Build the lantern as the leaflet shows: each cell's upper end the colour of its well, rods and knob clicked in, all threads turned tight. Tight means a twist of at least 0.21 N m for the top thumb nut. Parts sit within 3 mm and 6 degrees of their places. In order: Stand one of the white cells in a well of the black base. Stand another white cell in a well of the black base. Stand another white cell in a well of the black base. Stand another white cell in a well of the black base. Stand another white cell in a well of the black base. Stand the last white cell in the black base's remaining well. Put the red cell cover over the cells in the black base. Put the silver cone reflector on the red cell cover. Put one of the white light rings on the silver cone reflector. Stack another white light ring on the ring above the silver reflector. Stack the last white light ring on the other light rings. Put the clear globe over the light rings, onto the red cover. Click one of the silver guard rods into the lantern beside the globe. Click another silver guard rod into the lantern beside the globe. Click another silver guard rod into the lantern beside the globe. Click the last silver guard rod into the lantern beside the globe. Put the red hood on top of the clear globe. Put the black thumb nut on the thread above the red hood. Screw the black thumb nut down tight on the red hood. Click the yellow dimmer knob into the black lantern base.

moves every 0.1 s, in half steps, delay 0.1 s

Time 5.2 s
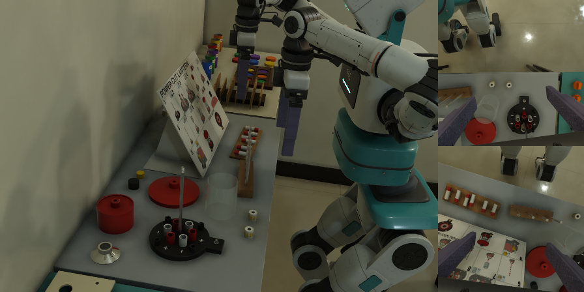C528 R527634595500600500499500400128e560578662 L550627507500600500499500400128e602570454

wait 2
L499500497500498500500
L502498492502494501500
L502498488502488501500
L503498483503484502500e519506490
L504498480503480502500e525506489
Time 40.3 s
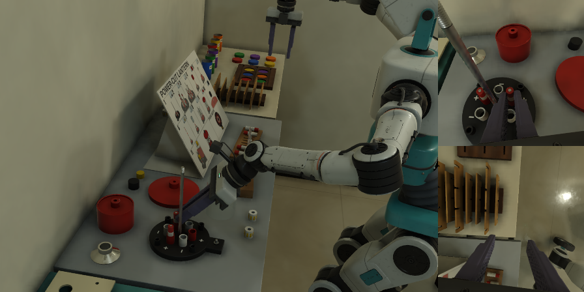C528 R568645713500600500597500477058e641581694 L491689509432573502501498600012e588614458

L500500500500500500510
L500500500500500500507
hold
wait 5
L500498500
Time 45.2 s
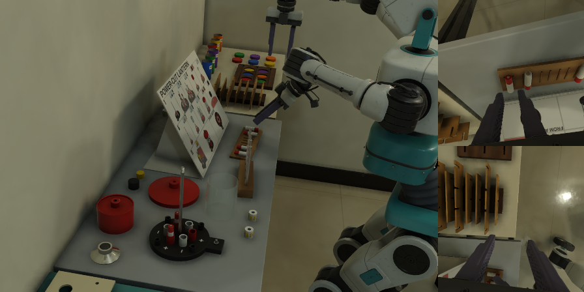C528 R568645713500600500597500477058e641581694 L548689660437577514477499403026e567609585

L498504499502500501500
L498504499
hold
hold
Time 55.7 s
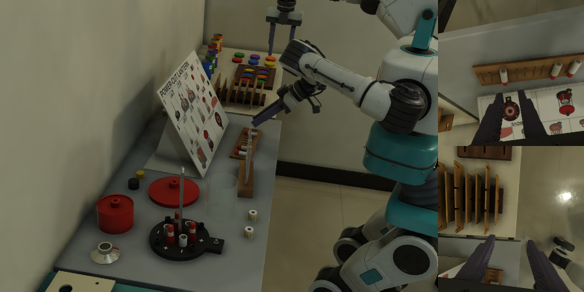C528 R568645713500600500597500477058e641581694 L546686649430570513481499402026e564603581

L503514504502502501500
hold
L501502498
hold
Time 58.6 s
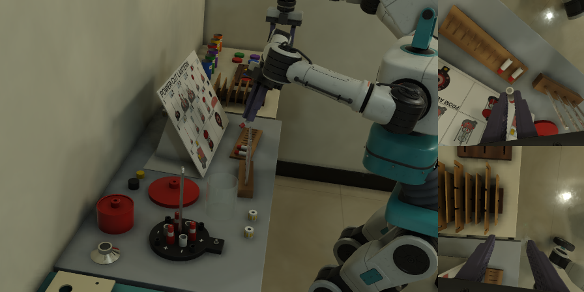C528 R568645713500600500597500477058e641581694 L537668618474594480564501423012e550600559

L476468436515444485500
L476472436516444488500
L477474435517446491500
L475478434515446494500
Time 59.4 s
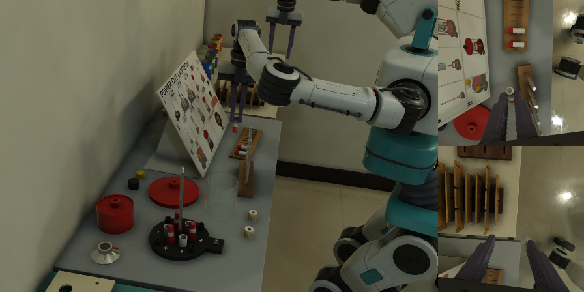C528 R568645713500600500597500477058e641581694 L525657589500600495600500499012e544600523

L468490430510444503500e518498423
L468492430509442505500
L469492428510442503500
L468496425510444506500
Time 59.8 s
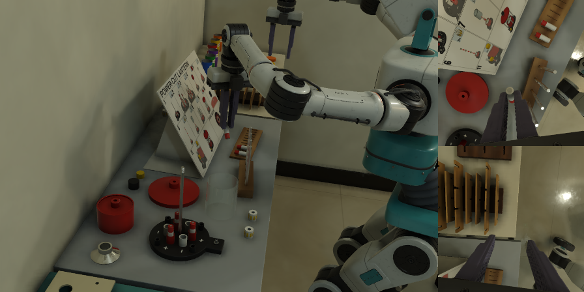C528 R568645713500600500597500477058e641581694 L518655573498600503591500542012e547600505

L469502423511444509500
L470506422513444514500
L470512417514446517500
L472518414513446518500
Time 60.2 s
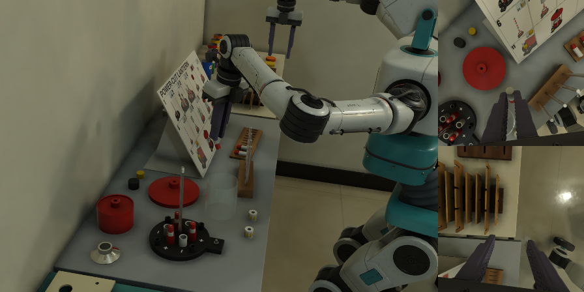C528 R568645713500600500597500477058e641581694 L511656556487599510565500576012e555604488

L473524412513448521500
L477530409512450527500
L479536406510452531500
L478542403507454533500
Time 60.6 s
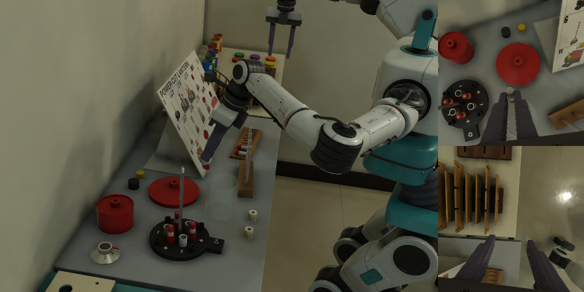C528 R568645713500600500597500477058e641581694 L505662536465593511530500595012e569610470

L480548404503454536500
L482548405500456537500
L482546412499460534500
Re502500501 L489548437500470525500e530508487
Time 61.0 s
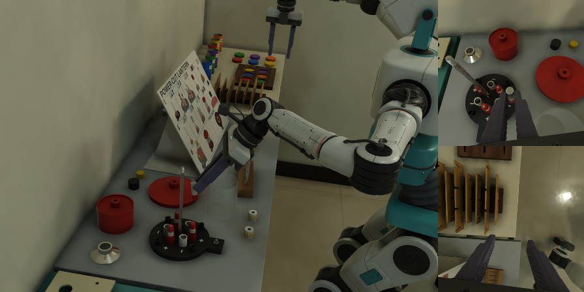C528 R568645713500600500597500477058e641581694 L501672515440580497496501600012e586614459

L494548462498482515500
L495532484498492508500
L498516495
L500504500
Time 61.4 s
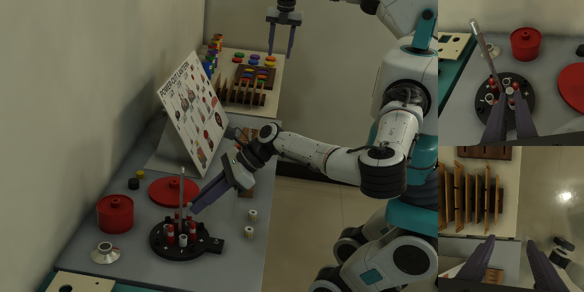C528 R568645713500600500597500477058e641581694 L500681508433573489484500599012e590615457

L500502500
hold
hold
hold
L501508498
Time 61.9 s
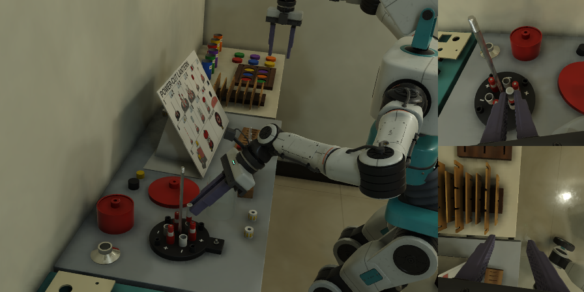C528 R568645713500600500597500477058e641581694 L499681508433573489484501599012e590615457

L501518498
L500522500
L499524502
L500526500
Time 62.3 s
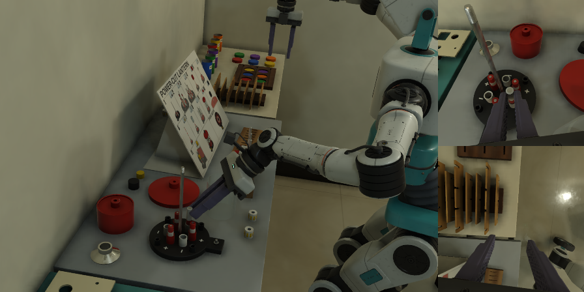C528 R568645713500600500597500477058e641581694 L500684508433573489484501599012e589615458

L503526499
L502516501
hold
L500502500501500498500
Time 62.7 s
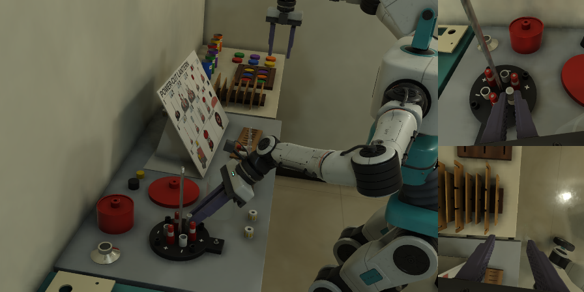C528 R568645713500600500597500477058e641581694 L500689508432573489484501599012e588615458

hold
hold
L500502500500500500510
L500502500500500500507
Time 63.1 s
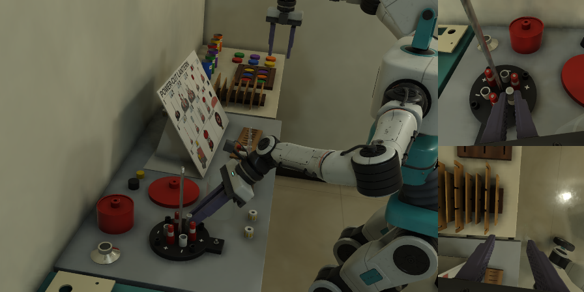C528 R568645713500600500597500477058e641581694 L500689508433573489484500599012e588615458

hold
hold
hold
hold
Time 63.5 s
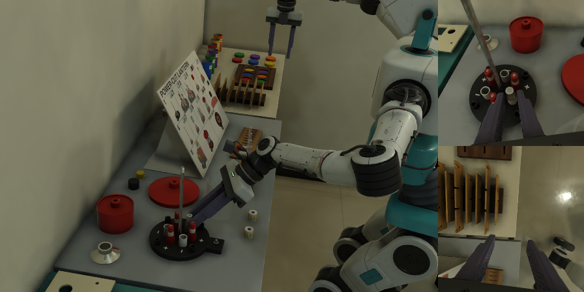C528 R568645713500600500597500477058e641581694 L500689508433573489484500599019e588615458

L500494500
L499474502
L500454504503502499507
L504450525503514495500
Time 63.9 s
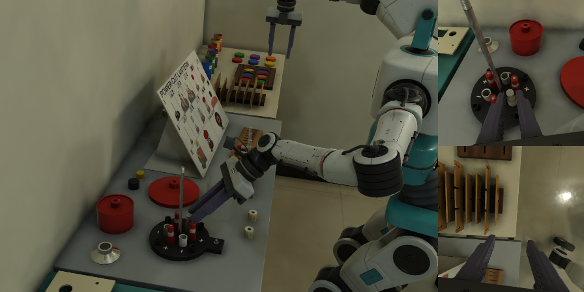C528 R568645713500600500597500477058e641581694 L500685508433573489484500599019e588615458

L508454548500528491500
L509458571499542486500
L512458589500550484500
L516456596498554483500
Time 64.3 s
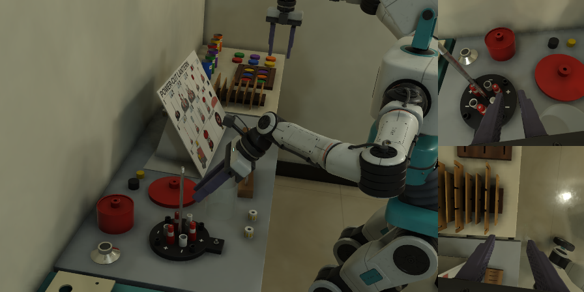C528 R568645713500600500597500477058e641581694 L501675520438579506509500600026e590614457

L517458594495556481500
L516464591493558480500
L516474587491556479500
L515484579487554479500
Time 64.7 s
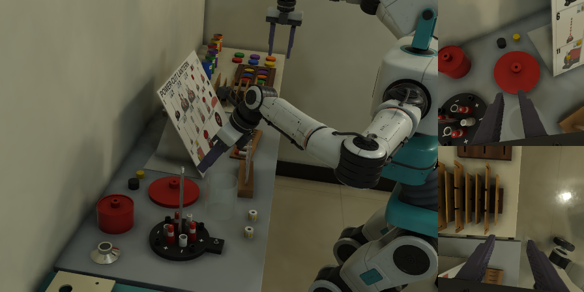C528 R568645713500600500597500477058e641581694 L505667540457587524549500587026e580613462

L517490573484554480500e429480559
L517498569481552480500e428476568
L515504563479552484500e430478576
L514508561476552485500e437478581
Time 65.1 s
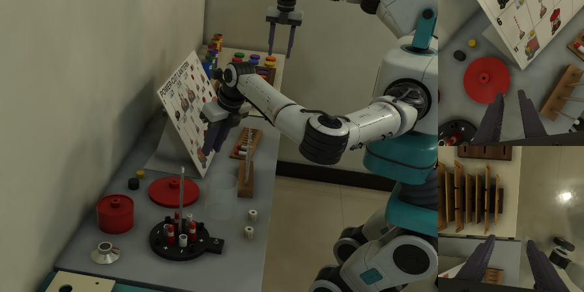C528 R568645713500600500597500477058e641581694 L509665556482595525580500560026e564609475

L514510558474550485500e438484591
L513514555472550489500e444488597
L512522552470550492500e455488598
L511524550469548494500e463486603
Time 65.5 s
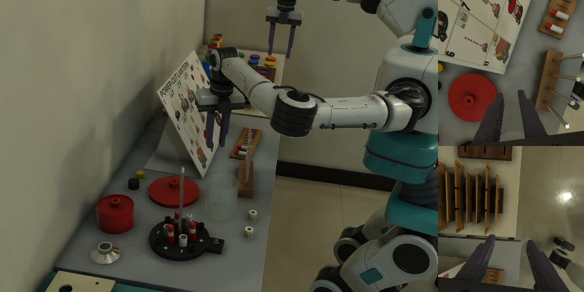C528 R568644713500600500597500477058e641580694 L512668569499600508597499525026e550605495

L511522550470548497500e471488605
L511520550470550501500e480498599
L512522548470550504500e486498600
L516522550471550507500e494496593
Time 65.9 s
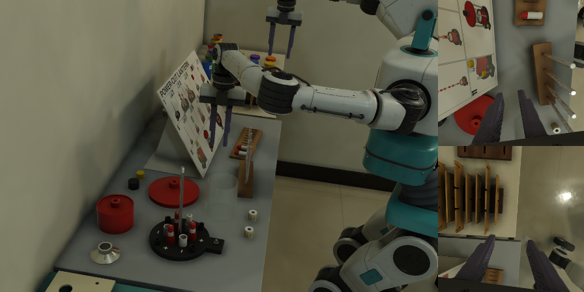C528 R568644713500600500597500477058e641581694 L515673580499599484599499487026e544603518

L516520550472552510500
L517518548475552511500
L519518547479552513500
L523516549481552514500
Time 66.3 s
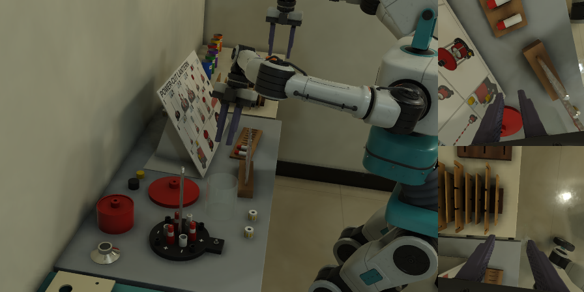C528 R568645713500600500597500477058e641581694 L518677591481593468586500450026e544603538

L525516550483554514500
L526514549485554515500
L528512548489554517500
L532512550490554517500
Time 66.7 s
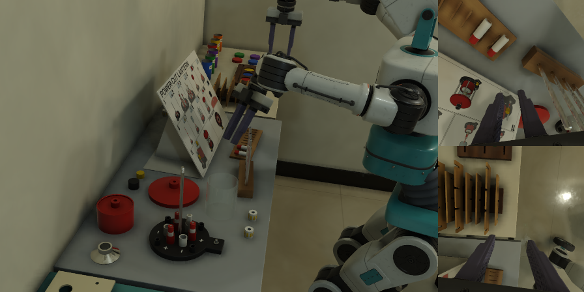C528 R568645713500600500597500477058e641581694 L524680602457585469559500419026e546603550

L532510550491556516500
L535510549494556515500
L536510547498556515500
L536510547498556515500
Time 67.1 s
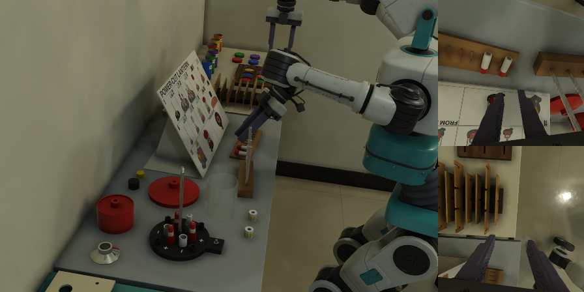C528 R568645713500600500597500477058e641581694 L532683613437577488519500402026e549602556

L535512549500554516500
L530524542501544514500
L523536529501532510500
L512528516500518504500
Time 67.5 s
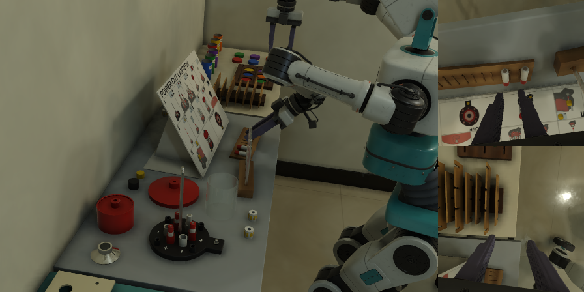C528 R568645713500600500597500477058e641581694 L539687622428569513482500402026e550602560

L504514505
L500506500
L498504499
hold
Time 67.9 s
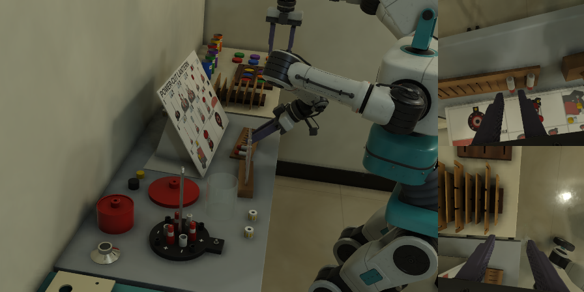C528 R568645713500600500597500477058e641581694 L540690623428568517477500403026e550604561

hold
hold
L499512497501502498500
L497526496
L497528496
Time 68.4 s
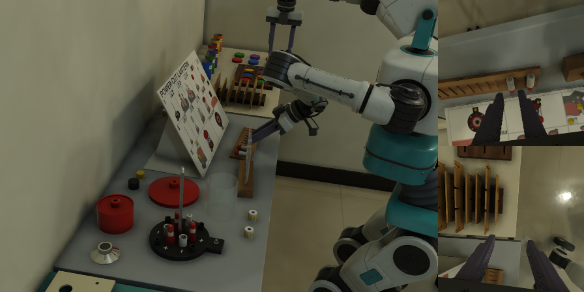C528 R568645713500600500597500477058e641581694 L540691623429568517477500403026e550604561

L500522500502500501473
L502514501
L500504500500500500500
hold
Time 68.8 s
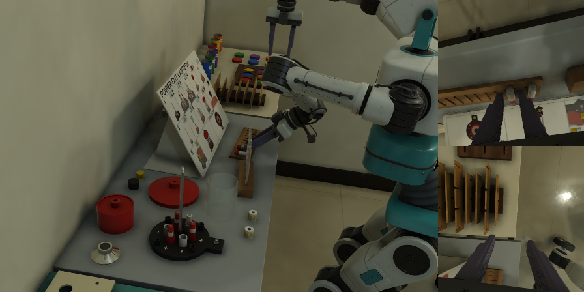C528 R568645713500600500597500477058e641581694 L539696623429568518476501403026e550608561

hold
hold
L500496500
L497476496498498499500
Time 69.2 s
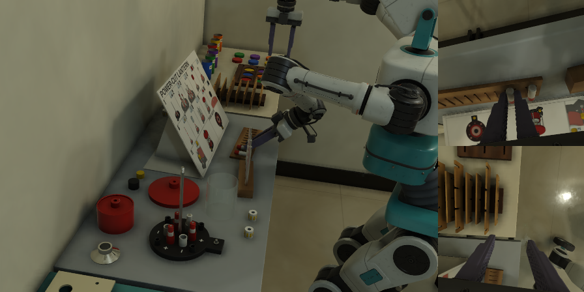C528 R568645713500600500597500477058e641581694 L539696623429568518476501403012e550608561

L494456490500494496500
L480448470498482487500
L465452448496470479500
L456456435498460471500
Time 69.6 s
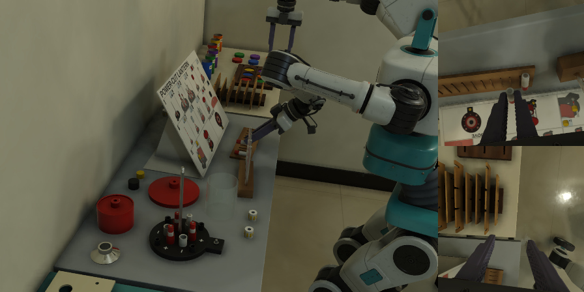C528 R568645713500600500597500477058e641581694 L537688620431572512483501401012e549602557

L451458427501454469500
L449458423503452470500
L450458422504452468500
L452460421509452468500
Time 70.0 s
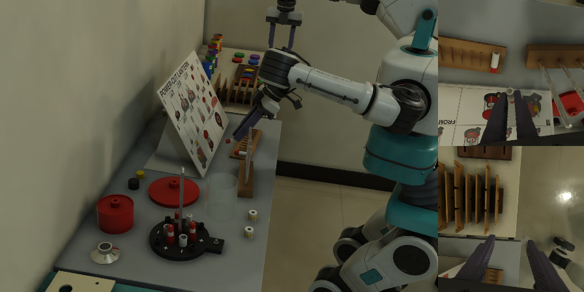C528 R568645713500600500597500477058e641581694 L527679604449586493516501401012e545596540

L457462417511452472500
L464464412513452473500
L471468408515452474500
L476472402518452476500e516500408
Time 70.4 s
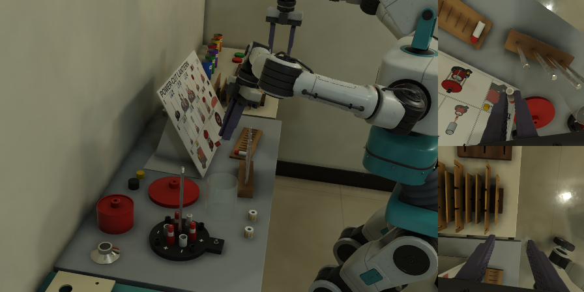C528 R568645713500600500597500477058e641581694 L517670586475596486551501414012e545596521

L484474397519452478500
L495478394519452483500
L503484392518454485500
L510490391518458487500
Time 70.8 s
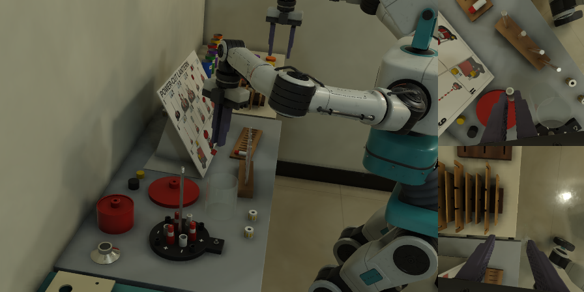C528 R568645713500600500597500477058e641581694 L513664563495600496579501439012e550597499

L514492393517458489500
L512496392518458492500
L507500392523458492500
L497506393526456494500
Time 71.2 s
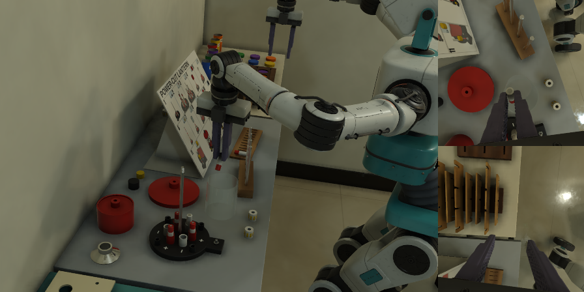C528 R568645713500600500597500477058e641581694 L516662539502599510595501468012e563605476

L486512398528454495500
L473520405531454497500
L462526412534454501500
L453530419536456506500
